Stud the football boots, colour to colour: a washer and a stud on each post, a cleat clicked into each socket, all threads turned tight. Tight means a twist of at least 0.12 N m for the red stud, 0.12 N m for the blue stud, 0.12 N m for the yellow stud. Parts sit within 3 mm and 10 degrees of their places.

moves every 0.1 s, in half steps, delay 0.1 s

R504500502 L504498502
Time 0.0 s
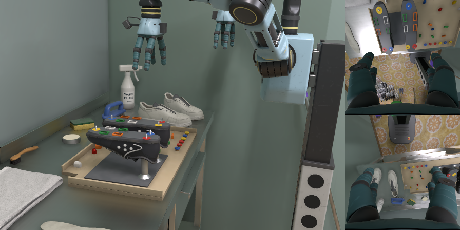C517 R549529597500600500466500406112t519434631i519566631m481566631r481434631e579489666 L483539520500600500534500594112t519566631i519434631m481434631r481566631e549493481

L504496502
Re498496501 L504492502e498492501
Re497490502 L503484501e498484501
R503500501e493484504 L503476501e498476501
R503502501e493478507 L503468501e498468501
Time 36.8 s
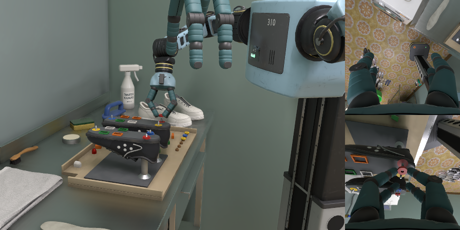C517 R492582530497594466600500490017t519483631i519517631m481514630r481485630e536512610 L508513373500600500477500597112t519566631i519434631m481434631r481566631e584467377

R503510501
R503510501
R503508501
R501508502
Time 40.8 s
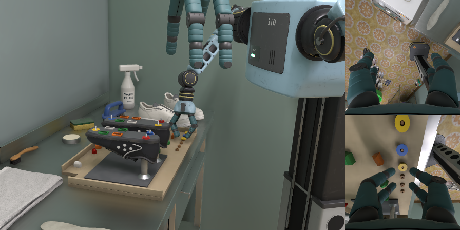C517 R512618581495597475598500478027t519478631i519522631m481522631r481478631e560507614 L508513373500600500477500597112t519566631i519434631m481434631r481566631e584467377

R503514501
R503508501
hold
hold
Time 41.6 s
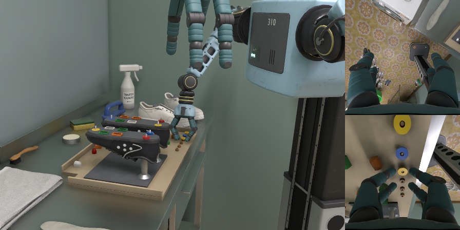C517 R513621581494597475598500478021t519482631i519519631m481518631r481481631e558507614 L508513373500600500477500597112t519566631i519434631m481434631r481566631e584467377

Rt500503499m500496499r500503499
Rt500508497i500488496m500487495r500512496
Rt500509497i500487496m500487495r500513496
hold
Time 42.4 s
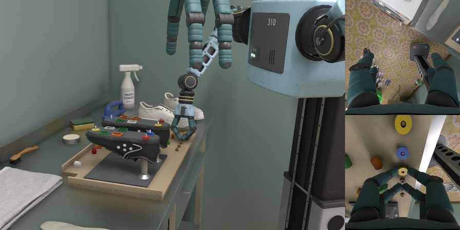C517 R512620581494597475598500479015t519485631i519517631m481507628r481492629e560507614 L508513373500600500477500597112t519566631i519434631m481434631r481566631e584467377

R497446485t500502500i500497499m500504502r500495501
R491426470t500501499i500498499m500504501e538484496
R485412452t500501500m500503501r500497501e541486496
R479404437i500498500m500503501r500498501
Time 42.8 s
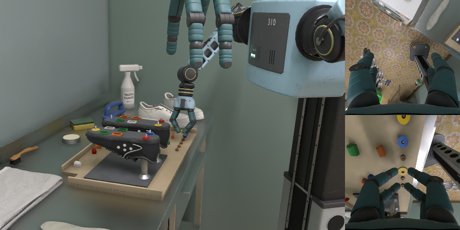C517 R511609577494597475598500478017t519484631i519518631m481512630r481487630e566504614 L508513373500600500477500597112t519566631i519434631m481434631r481566631e584467377

R474402426i500497499m500501500
R470406416t500502499
R467410409i500498499
R465418403497500499500i500499500m500501500
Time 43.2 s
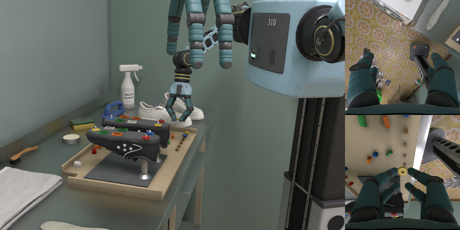C517 R506593563494597476598501478017t519484631i519517631m481513630r481486630e566504614 L508513373500600500477500597112t519566631i519434631m481434631r481566631e584467377

R464426397t500501500r500499500
R462438390i500497499m500499500r500500499
R459450386t500502500i500495499r500501500
R457466384i500496499
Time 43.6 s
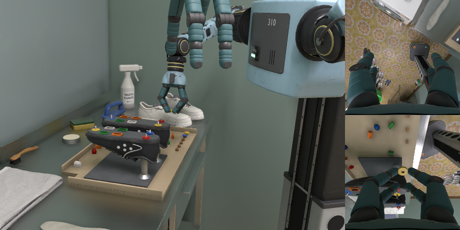C517 R499582546495597475598500478017t519484631i519517631m481512630r481486630e551508614 L508513373500600500477500597112t519566631i519434631m481434631r481566631e584467377

R457482384i500497499
R463496392i500498499m500501500
R470506407t500502499r500499500
R478512428i500498500
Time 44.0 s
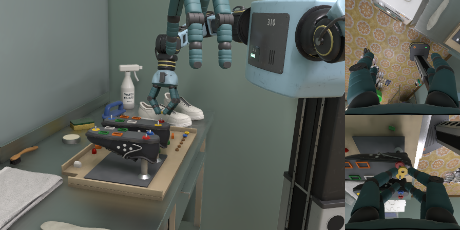C517 R492580527495597475598500478017t519485631i519518631m481513630r481487630e530513608 L508513373500600500477500597112t519566631i519434631m481434631r481566631e584467377

R485514450t500501499i500498500e441512467
R493510471m500501501r500499500e465500480
Re483498490
Ri500497499m500499500
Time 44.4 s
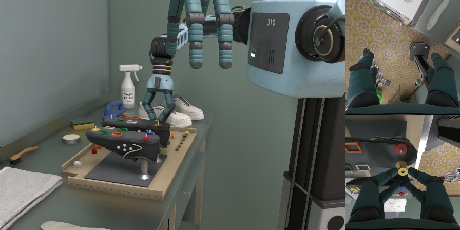C517 R490582521495597475598500478017t519484631i519518631m481514631r481486630e522514604 L508513372500600500477500597112t519566631i519434631m481434631r481566631e584467377

Rt500502500i500496499r500502500
Rm500498499
hold
Ri500497499
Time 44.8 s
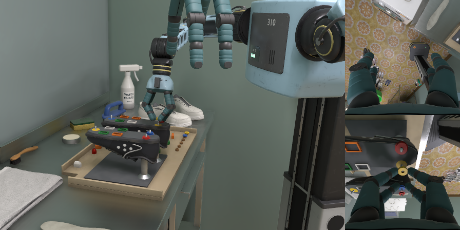C517 R490582521494597475598500478017t519484631i519517631m481512630r481487630e522514604 L508513373500600500477500597112t519566631i519434631m481434631r481566631e584467377

Ri500498499m500501500r500499500
R498500501t500501499r500498500
R498502501
R498504501t500501500i500498500
R499508503t500502500i500497499r500501500
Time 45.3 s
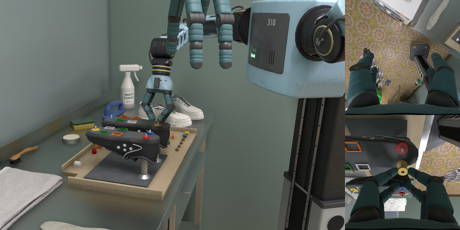C517 R489583521494597475598500478017t519484631i519518631m481513630r481486630e522514604 L508513373500600500477500597112t519566631i519434631m481434631r481566631e584467377

R501508502t500504499i500494498m500496499r500504499
R501510502i500495498m500497499r500503499
R503508501t500503499i500496499m500499500r500501500
R503508501t500502499i500497499r500499500
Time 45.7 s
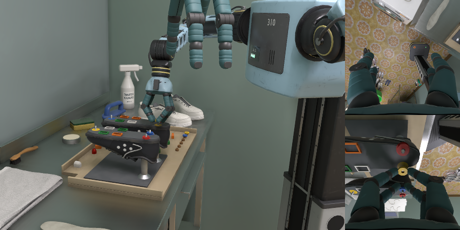C517 R489584521494597475598500478016t519485631i519517631m481511629r481488630e522515604 L508513373500600500477500597112t519566631i519434631m481434631r481566631e584467377

R503506501m500502501
Rt500501500i500498500r500498501
R501502502
hold
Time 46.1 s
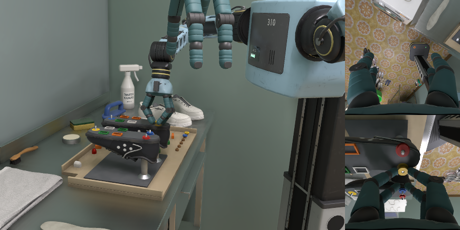C517 R489585521494597475598500478017t519484631i519518631m481512630r481486631e522515603 L508513373500600500477500597112t519566631i519434631m481434631r481566631e584467377

Rm500501500r500499500
R503500501
hold
Ri500498499
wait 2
Rt500501500i500499500
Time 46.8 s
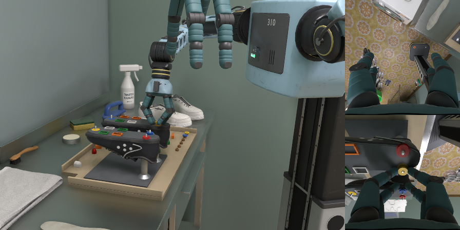C517 R489585521494597475598500478017t519484631i519518631m481513630r481486631e522515603 L508513373500600500477500597112t519566631i519434631m481434631r481566631e584467377

Rt500499500i500500501
Rt500497500i500502500m500503500r500497500
Rt500495500i500504500m500505500r500495500
R501492502t500494499i500507499m500507500r500494500
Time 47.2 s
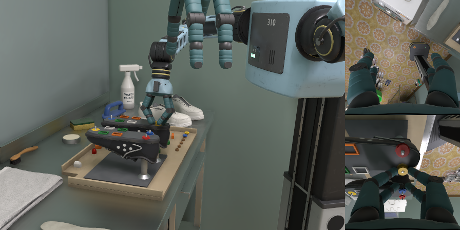C517 R489585521494597475598500478020t519482631i519519631m481514630r481484631e522515603 L508513373500600500477500597112t519566631i519434631m481434631r481566631e584467377

R501478502t500495500i500505500m500506501
R507468517t500498500i500501500
R518466541r500498500
R529476572503500501500m500502500
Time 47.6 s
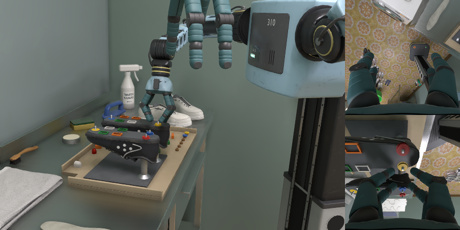C517 R489582522494597475598500478030t519477631i519523631m481520631r481479631e525514606 L508514372500600500477500597112t519566631i519434631m481434631r481566631e584467377

R540492598i500499500
R544508615504500499500m500501500
R547524618
R545536617506500498500
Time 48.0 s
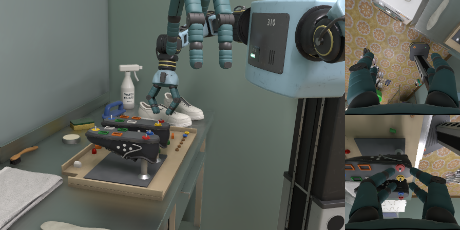C517 R495581538494597476598501478028t519478631i519522631m481522631r481478631e545510613 L508513373500600500477500597112t519566631i519434631m481434631r481566631e584467377

R544548615
R542556612506500498500e593476505
R541564610506500498500e574482498
R540570606506500498500
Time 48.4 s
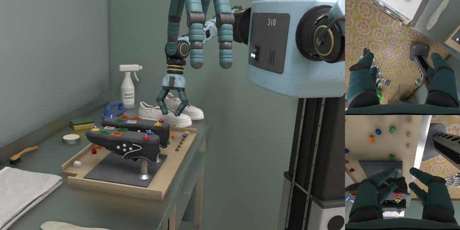C517 R502589557495597478598500478028t519478631i519522631m481522631r481478631e561505614 L508513373500600500477500597112t519566631i519434631m481434631r481566631e584467377

R541574603506500498500
R539578600506500498500
R536580596
R533578588506500498500
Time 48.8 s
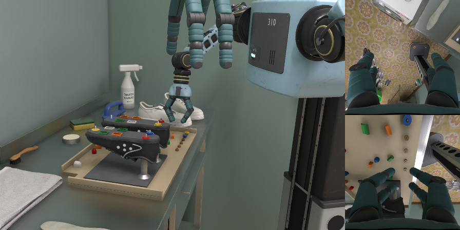C517 R509602574496598480598500478028t519478631i519522631m481522631r481478631e566503614 L508513373500600500477500597112t519566631i519434631m481434631r481566631e584467377

R531570578e496508501
R526558562
R520544547
R513528530
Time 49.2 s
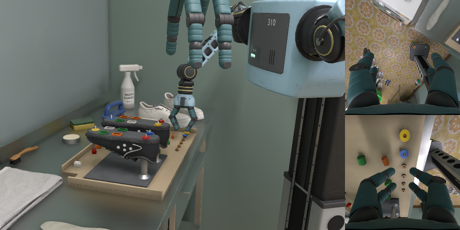C517 R513614587496598482598500478028t519478631i519522631m481522631r481478631e565504614 L508513373500600500477500597112t519566631i519434631m481434631r481566631e584467377

hold
R504504507
hold
R503498501501502502500
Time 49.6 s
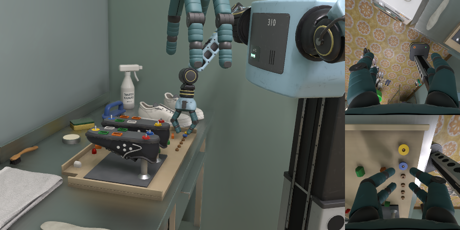C517 R514616590496598483598500478028t519478631i519522631m481522631r481478631e564504614 L508513373500600500477500597112t519566631i519434631m481434631r481566631e584467377

hold
hold
hold
R503508498
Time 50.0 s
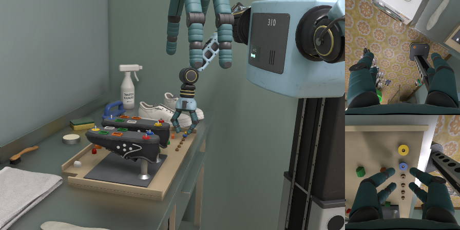C517 R514616590496598483597500478028t519478631i519522631m481522631r481478631e565504614 L508513373500600500477500597112t519566631i519434631m481434631r481566631e584467377

R503516498500498500500
R504522499
R503522501
R503518501
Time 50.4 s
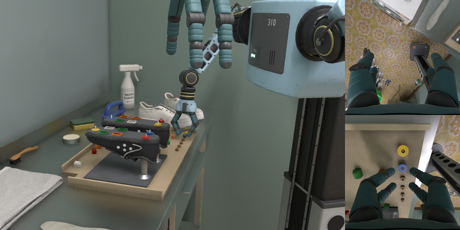C517 R514619590496598483598500478028t519478631i519522631m481522631r481478631e562505614 L508513373500600500477500597112t519566631i519434631m481434631r481566631e584467377

R503514501
hold
hold
hold
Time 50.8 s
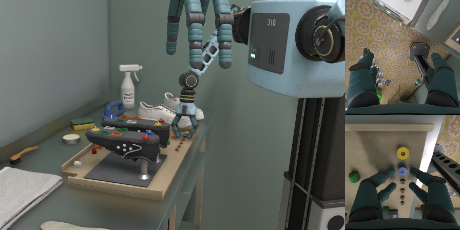C517 R515621590496598483598500478028t519478631i519522631m481522631r481478631e561506614 L508513373500600500477500597112t519566631i519434631m481434631r481566631e584467377

hold
R502500499t500505500i500495500m500495500r500504500
hold
Rt500505500i500495500m500495500r500504500
R502500499500502500500t500503499i500496499m500496499r500503499
Rt500510496i500484494m500484494r500515495
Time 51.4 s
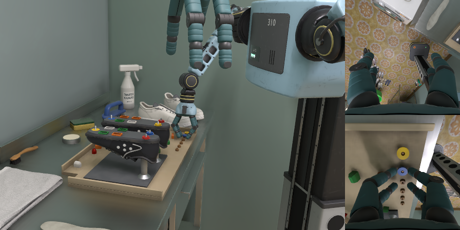C517 R514621590496598483598500478018t519483631i519517631m481517631r481482631e560506614 L508513373500600500477500597112t519566631i519434631m481434631r481566631e584467377

Rt500515494i500477490m500478490r500522491
Ri500479491m500482492r500518493
R503496501t500512496i500481492m500491496r500509496
R503488501t500510497i500485494m500495498r500505498
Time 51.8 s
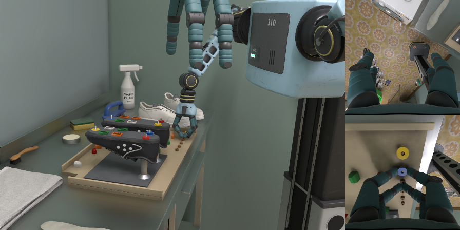C517 R514621589496598483597500478014t519485630i519515630m481505627r481494627e560506614 L508513373500600500477500597112t519566631i519434631m481434631r481566631e584467377

R500478500t500508498i500488496m500498500r500502500
R492462491t500506498i500490496m500501500r500499500
R479448480t500504499i500493498m500503501r500497501
R461432464t500503499i500495498m500504501r500496501
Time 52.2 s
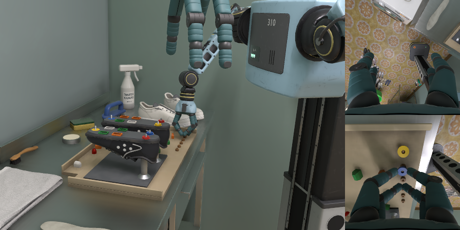C517 R513617589496598483597500478015t519485631i519516631m481507628r481492628e563504614 L508513373500600500477500597112t519566631i519434631m481434631r481566631e584467377

R445420451t500502500i500496499m500505502r500495502e502502499
R430414439i500497499m500505502r500495502e488512501
R422414432t500502499
R417418428t500502499i500497499r500497501
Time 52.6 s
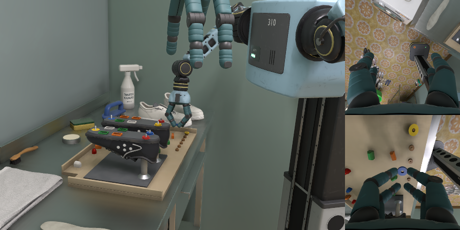C517 R504604581496599483597500477016t519484631i519516631m481512630r481487630e562505614 L508513373500600500477500597112t519566631i519434631m481434631r481566631e584467377

R415424425m500502501
R411428423i500496499m500501500r500500499
R409434419t500504499i500493498m500497499r500503499
R406440419r500504499
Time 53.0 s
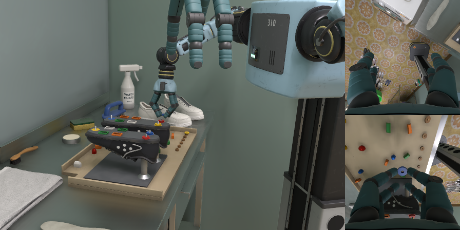C517 R489592568496599483597500478016t519484631i519516631m481513630r481486630e550509614 L508513373500600500477500597112t519566631i519434631m481434631r481566631e584467377

R405448417t500505498i500491497m500495498r500505499
R402456417500500500500i500492497m500497499r500503499
R400464413t500504499i500494498m500499500r500499500
R399476412t500503500i500495499m500502501r500497501e380512441
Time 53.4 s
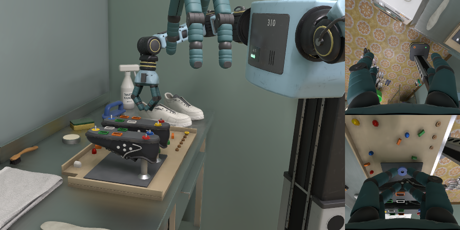C517 R472583555497599483597499478015t519484631i519516631m481509629r481490629e531513608 L508513373500600500477500597112t519566631i519434631m481434631r481566631e584467377

R402486412t500502500i500496499m500503501
R410496421i500497499m500503501r500497501
R422504432t500502499m500503501r500497501
R440508447i500498499m500503501
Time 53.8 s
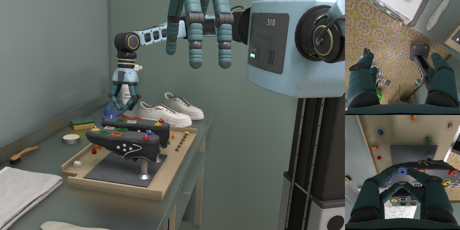C517 R456581541497599483597499478016t519484631i519516631m481511630r481487630e514514597 L508513373500600500477500597112t519566631i519434631m481434631r481566631e584467377

R457510462t500501499
R477506480r500498500
R490504492t500502500i500495499m500499500r500501500
Rt500505498i500491497m500495498r500505498
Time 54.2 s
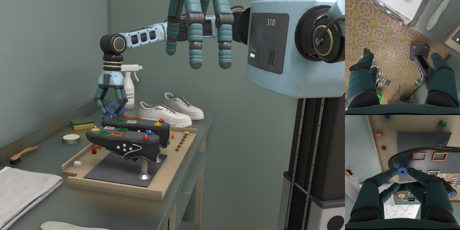C517 R448583534497599483597499478017t519484631i519517631m481514630r481485630e508515592 L508513372500600500477500597112t519566631i519434631m481434631r481566631e584467377

Rt500508497i500488495m500491496r500509496
Rt500507498i500490497m500494498r500506498
Rt500505498i500492497m500498499r500502499
Rt500505499m500501501r500499501
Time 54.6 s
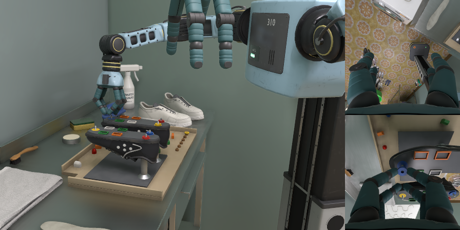C517 R448583534496599483597500478015t519484631i519516631m481507628r481492628e508515592 L508513373500600500477500597112t519566631i519434631m481434631r481566631e584467377

Rt500503499i500495498m500504501r500496501
R503502501m500504502r500496502
R503508501t500502500i500496499m500504502r500496502
R503510501r500498501
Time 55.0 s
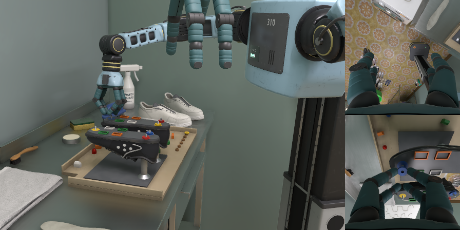C517 R448583534496599483597500478016t519484631i519516631m481510629r481488629e508516592 L508513373500600500477500597112t519566631i519434631m481434631r481566631e584467377

R503510501t500503499m500501500
R503508501t500503499i500496499m500501500r500499500
R503506501t500502499i500497499m500502500r500498500
R503506501
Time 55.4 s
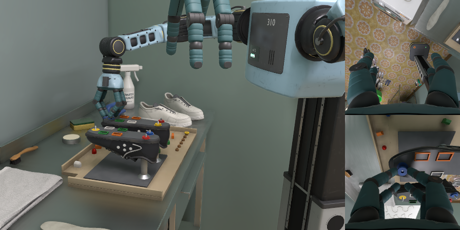C517 R448585534496599483597500478016t519484631i519516631m481512630r481487630e508516592 L508513373500600500477500597112t519566631i519434631m481434631r481566631e584467377

Rt500501500i500498500m500502501r500498501
R503502501t500503500i500495499m500499500r500501500
Rt500505498i500492497m500496498r500504498
Ri500493498m500496499r500504499
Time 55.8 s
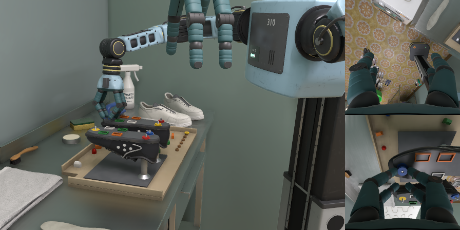C517 R448586534496599483597500478016t519484631i519516631m481513630r481486630e508516592 L508513373500600500477500597112t519566631i519434631m481434631r481566631e584467377

Rt500504499i500494498m500498500r500502500
Rt500503500i500495499m500500501r500500501
Rm500502501r500498501
Rt500502499i500498499m500501500r500499500
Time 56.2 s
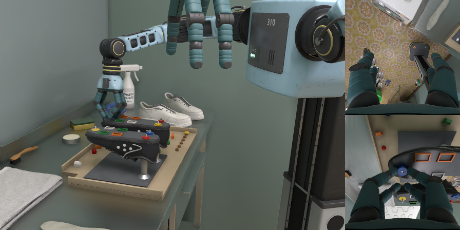C517 R448586534496599483597500478016t519484631i519516631m481511630r481488630e508516592 L508513373500600500477500597112t519566631i519434631m481434631r481566631e584467377

Rt500500499i500500499m500499499r500501499
Rt500498499i500502499m500501499r500499499
Rt500496500i500504500m500504500r500496500
R503492501t500494500i500505500m500508501r500493501
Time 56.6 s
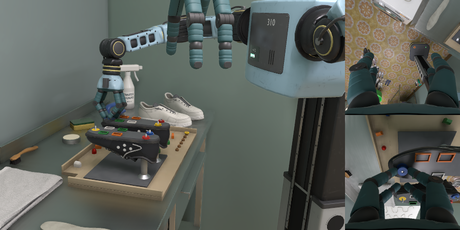C517 R448586534496599483597500478019t519483631i519518631m481511629r481487629e508516592 L508513373500600500477500597112t519566631i519434631m481434631r481566631e584467377

R503476501t500496500m500508501r500493501
R512462511i500502500m500507501r500494501
R532454529r500496501
R556462554m500503501
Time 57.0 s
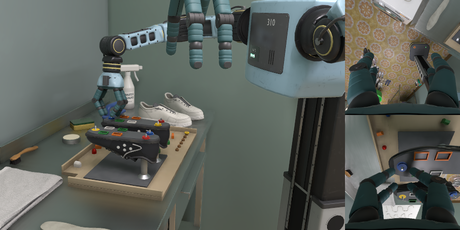C517 R449582535496599483597500478028t519478631i519522631m481519630r481480630e510515594 L508513372500600500477500597112t519566631i519434631m481434631r481566631e584467377

R579484577502500499500
R592508592
R597526596503498498500
R600538597503498498500
